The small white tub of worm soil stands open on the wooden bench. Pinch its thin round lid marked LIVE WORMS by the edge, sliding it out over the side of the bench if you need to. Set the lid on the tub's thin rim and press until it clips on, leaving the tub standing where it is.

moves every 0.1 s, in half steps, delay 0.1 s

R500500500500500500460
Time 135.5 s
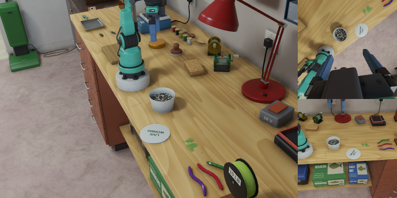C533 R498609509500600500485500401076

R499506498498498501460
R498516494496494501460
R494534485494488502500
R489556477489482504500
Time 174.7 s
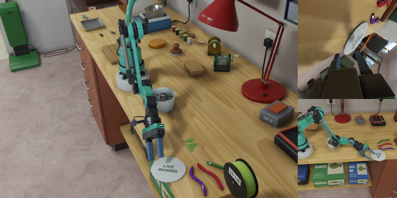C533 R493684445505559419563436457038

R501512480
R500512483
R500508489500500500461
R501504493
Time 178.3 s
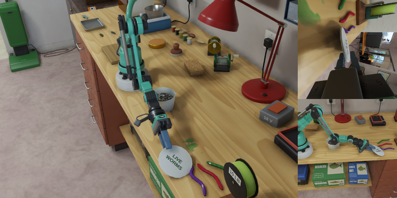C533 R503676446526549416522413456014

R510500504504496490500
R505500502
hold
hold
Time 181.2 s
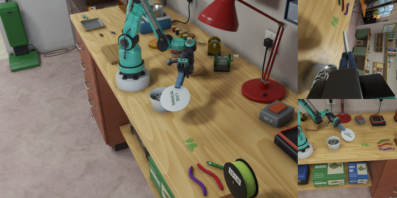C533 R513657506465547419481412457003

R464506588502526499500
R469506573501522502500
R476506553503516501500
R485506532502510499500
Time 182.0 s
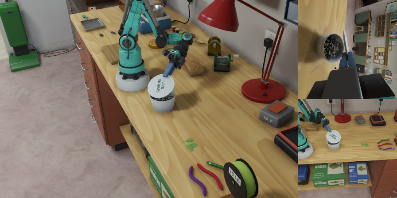C533 R505658526449547428473412462003

R500500500500500500500
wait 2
R500510500500500500509
R501520502
R503522501502500499500
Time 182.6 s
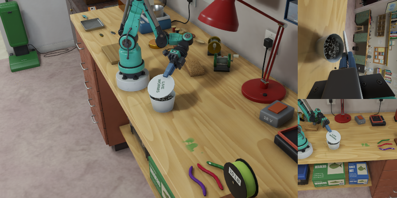C533 R505659526448547428473412462003

R503522503505500496500
R505524507515500490509
R508526510523500482509
R509526512528500478509
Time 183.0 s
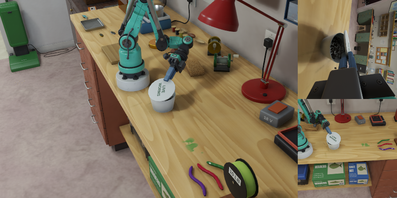C533 R505664527450552431470415458005

R508526510529500480509
R506522509524500484509
R502514506516500487509
R501506502508500493509
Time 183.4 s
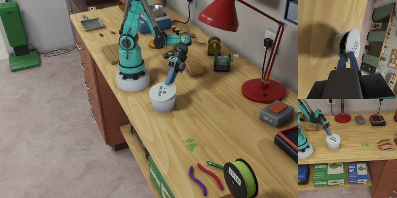C533 R507669529458570442459428443010

R500502500504500499509
R500502500502500499509
R500502500500500500509
R500500500500500500509
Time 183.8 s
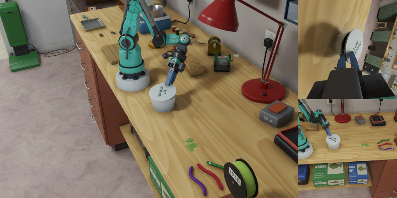C533 R507670530460573445457432440011

R500500500500500500540
R500500500500500500540
R500500500500500500525
hold
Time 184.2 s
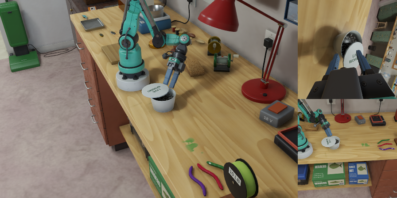C533 R507670530460573445457432441057

hold
hold
hold
hold
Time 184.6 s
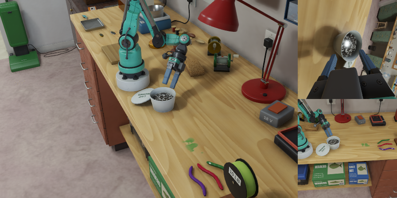C533 R507670530460573445457432441057

hold
hold
hold
hold
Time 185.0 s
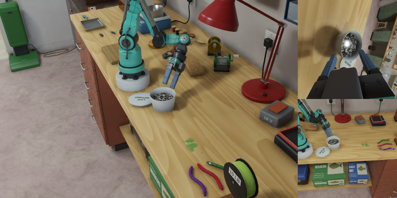C533 R507670530460573445457432441057

hold
hold
hold
hold
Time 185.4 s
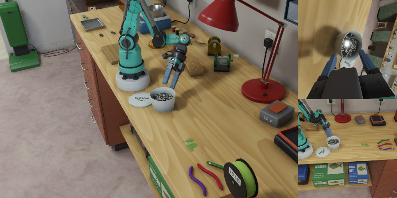C533 R507670530460573445457432441057

hold
R500494500504498499500
R499486498510494498497
R499478498520488496500
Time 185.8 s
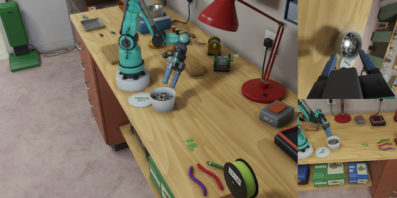C533 R507669530461575446458433439057

R500472500526484494500
R494476500529480493481
R487484499532480494465
R478492500532480494500
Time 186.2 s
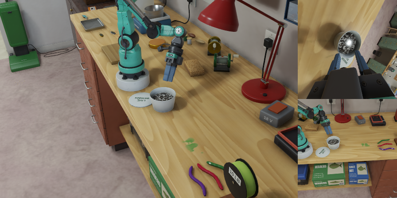C533 R506664530471586458464449422026

R472500500532480494486
R469506497532478494500
R469508497531480492495
R468510500532480494500
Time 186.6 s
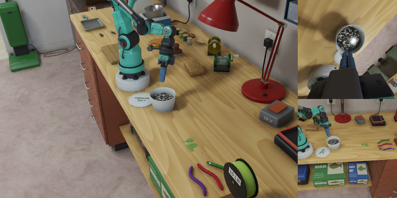C533 R500664529480595476476472407000

R468512500532480494500
R467512498532478494500
R470510499532478494500
R470510499532480494500
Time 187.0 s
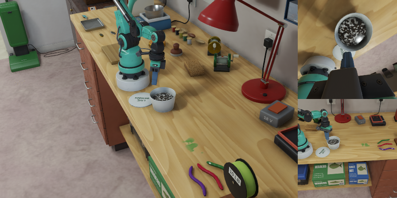C533 R493666529487599498490497401000

R469510497532480494500
R467512498532480494500
R468516500532480494500
R468526500532478494500
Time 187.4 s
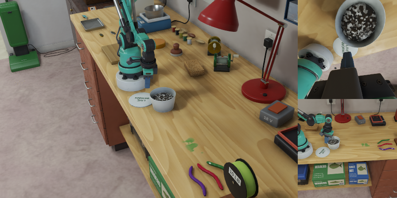C533 R486669529491597521505521402000

R470538499532478494500
R476550499524484495500
R484554498514490499500
R493546499
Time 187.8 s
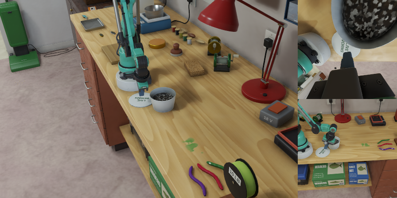C533 R480678529491592539519540410000

R499534498502500499500
R502524499
R500514500500500500500
R500510500
